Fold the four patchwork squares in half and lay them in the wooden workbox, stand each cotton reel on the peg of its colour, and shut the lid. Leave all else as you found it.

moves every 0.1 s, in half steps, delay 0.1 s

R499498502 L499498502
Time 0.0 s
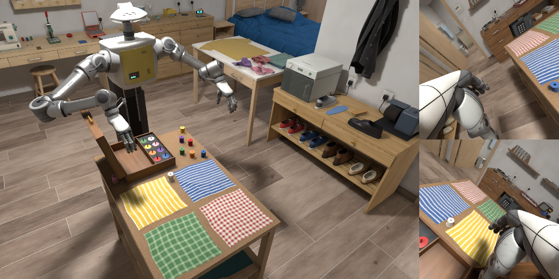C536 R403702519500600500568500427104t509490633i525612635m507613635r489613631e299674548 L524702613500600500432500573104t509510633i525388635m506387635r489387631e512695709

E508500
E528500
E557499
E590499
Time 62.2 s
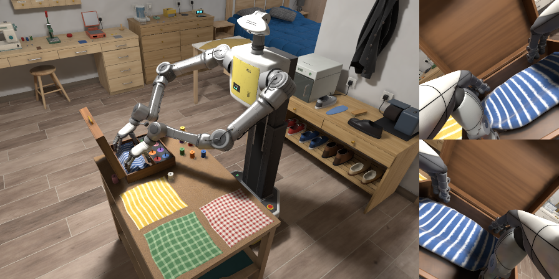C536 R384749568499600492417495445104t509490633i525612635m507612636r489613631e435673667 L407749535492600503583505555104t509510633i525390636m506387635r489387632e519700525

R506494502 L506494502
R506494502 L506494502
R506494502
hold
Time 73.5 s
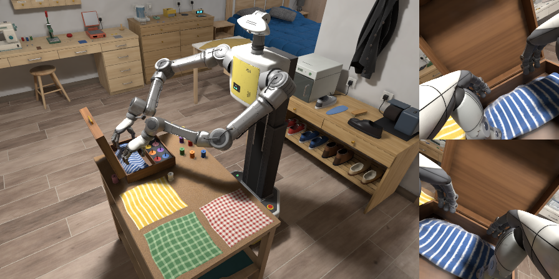C536 R385739564507598484416497446072t512508634i525594636m506597635r489597631e433667668 L403739537488598512583503556074t512491634i524400635m506403635r489402632e518698524

Rt502510500i500490500m500489500r500489500 Lt502489500i500510500m500511500r500511500
Rt502509500i500489500m500489500r500489500 Lt502490500i501511500m500511500r500511500
Rt501509500i500489500m500489500r500489500 Lt501492500i501511500m500511500r500511500
Rt501509500i500494500m500489500r500489500 Lt501493501i500511500m500511500r500511500
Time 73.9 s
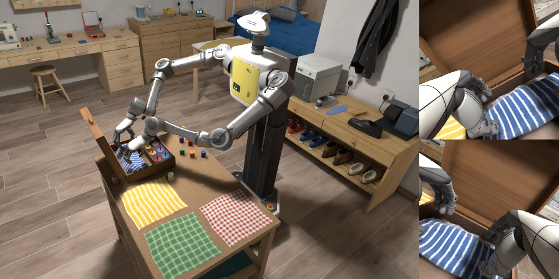C536 R385739564507598484416497446046t513519634i525581636m506583636r489583631e433667668 L403739537488598512583503556047t514478634i525412635m506417635r489416632e518698524

Rt501503500i500495500m500495500r500495500 Lt500499500i500511500m500505500r500505500
Rt500503500m500496500r500496500 Lt500499500i500505500m500504500r500504500
Rt500502499i500497499 Lt500498500i500505500
Rt501511498i499493498m500496499r500499500 Lt500496500i500502500
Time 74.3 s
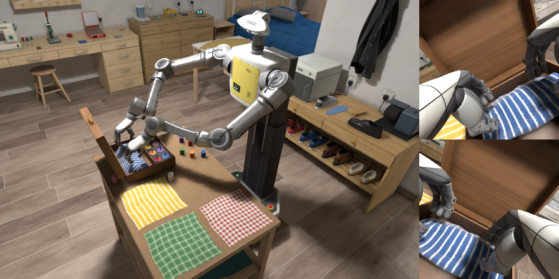C536 R385739564507598484416497446033t514525634i525574636m506575636r489575631e433667668 L403739537488598512583504556034t514474634i525423635m506425635r489425632e518698524

Rt500501500i500500499m500499500 Lt501486497i499508498m500504499
Rt500504500i500498500m500498500 Lt500499500i500501500m500501500
Rt499496501i501503501m500501500 Lt499503500m500499500
Ri500502501 Li500498501
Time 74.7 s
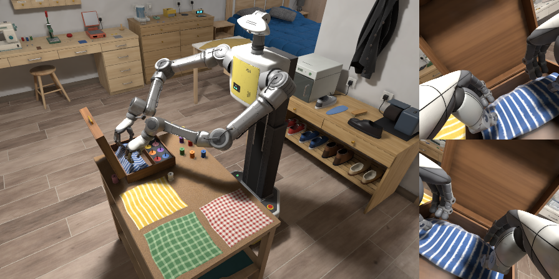C536 R385739564507598484416497446025t515530634i525571635m506573635r489574631e433667668 L403739537488598512583503556024t516467633i525428635m506428635r489426632e518698524

L501496498m500499500
R501498498t500499500
R499498497 L501498498
R499496497502498501500 L501498498
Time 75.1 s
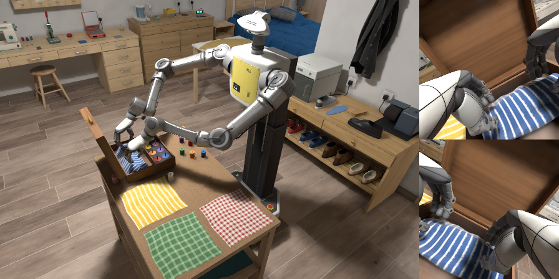C536 R385739564507598484416497446030t515528634i525573635m506574635r489574631e433667668 L403739536488598512583503556030t515472634i525426635m506426635r489426632e518698524

L499498497
R501496498
R499498497 L501496498
L501496498498500499500
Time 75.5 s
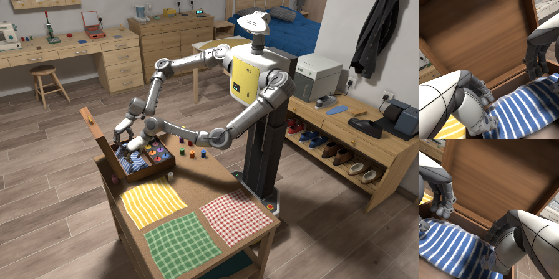C536 R384739564507599484417497445030t515528634i525573635m506574635r489574631e433667667 L402739536488598512583503556030t515472634i525426635m506426635r489426632e517697524

R501496498 L499498497
R501496498
L501498498
R501498498 L501496498
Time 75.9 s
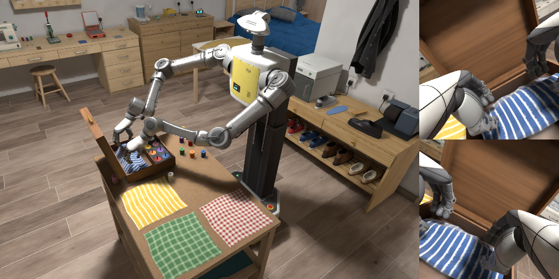C536 R384739563507599484417497445030t515528634i525573635m506574635r489574631e433667666 L402739536488599512583503556030t515472634i525426635m506426635r489426632e516696524

R499498497501500503500 L501496498
L501496498
R501496498 L499498497
R500496500
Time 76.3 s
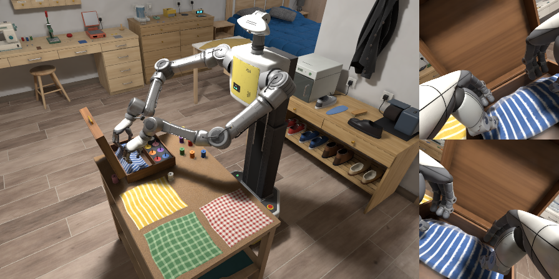C536 R383739563506599485417496445030t515528634i525573635m506574635r489574631e433667666 L401739535488599512583503556030t515472634i525426635m506426635r489426632e516696524

R498496499 L501498498
R499498497 L501498498
L499496497
R501498498
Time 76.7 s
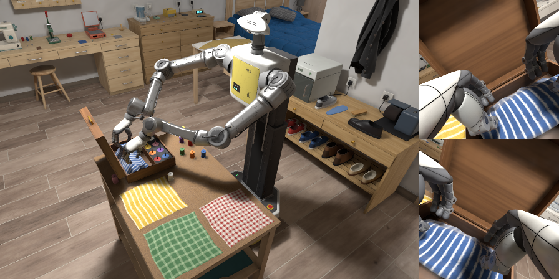C536 R382739562506599485417496445030t515528634i525573635m506574635r489574631e433667665 L401739535488599512583503555030t515472634i525426635m506426635r489426632e516696524

L501498498
hold
R503498499 L503498499498502499500
hold
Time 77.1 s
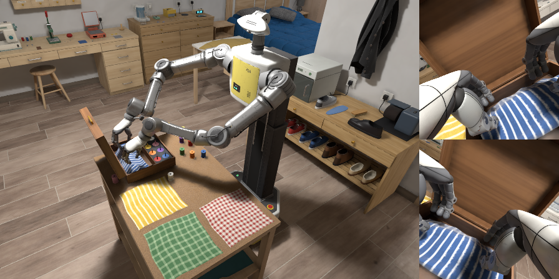C536 R382739562506599485417496445030t515528634i525573635m506574635r489574631e432667665 L400739535488599512583503556030t515472634i525426635m506426635r489426632e515695525

L503496499499500502500
hold
R503496499
hold
hold
